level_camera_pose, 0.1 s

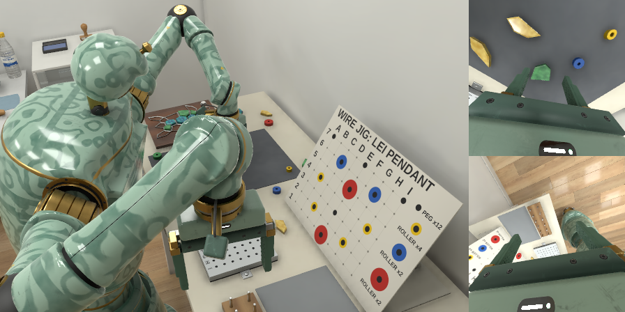R -40 499 445, 0 100 0, -97 0 -23, 110. L -53 759 1119, 1 100 1, 66 -1 75, 66. Base. Camera 812, -3 56 83, 100 5 0
R490625361500600500403500477110 L487690530501600501566499575066 B500500500

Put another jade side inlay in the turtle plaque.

R490625361500600501403501477110 L488692525500600499576500565066
